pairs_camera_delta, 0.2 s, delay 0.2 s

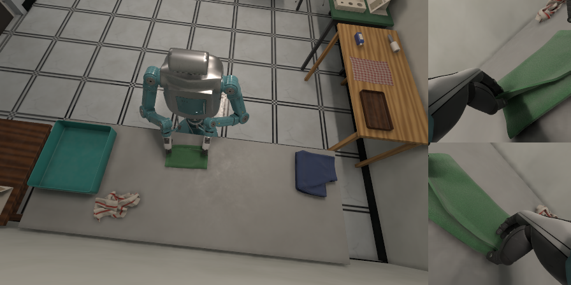R -309 33 1432, -5 25 97, -7 96 -26, 44, tips 15 17 124, 21 77 125, 4 77 126. L -68 64 1431, -12 56 82, 4 -82 57, 1, tips 16 -41 122, 21 -57 125, 4 -57 124. Base. Camera 2195, 6 -38 -92

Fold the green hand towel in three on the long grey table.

R: position x=-1 y=+0 z=+5 rotation rx=+0.9 ry=+0.1 rz=+0.0 grip=+3 thumb thumb_x=+0 thumb_y=-3 thumb_z=+0 index index_x=+0 index_y=+0 index_z=+0 middle middle_x=+0 middle_y=+1 middle_z=+0 | L: position x=+0 y=+0 z=+0 grip=-1 thumb thumb_x=+1 thumb_y=-10 thumb_z=-4 index index_x=+0 index_y=+7 index_z=-3 middle middle_x=+0 middle_y=+3 middle_z=-1 | base forward=+0 left=+0 turn_left=+0.0
